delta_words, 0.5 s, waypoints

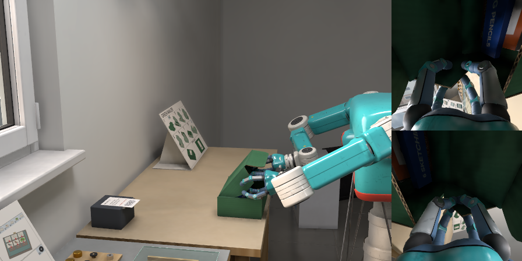R 219 545 1811, -95 24 21, -2 -70 71, 0, tips 0 -5 122, 6 0 123, 0 8 122, -8 0 122. L 164 547 1599, -93 25 26, 36 72 60, 27, tips 0 21 123, 20 0 123, 0 -20 122, -20 0 123. Base. Camera 1410, 0 21 98, 100 1 0

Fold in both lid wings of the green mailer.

R left 1 down 1 tipaway 0 close 1t501528475i461499457m502462461r535499467 L right 30 up 4 near 9 tipaway 0 close 1t500500500i500500500m500500500r500500500 B500500500
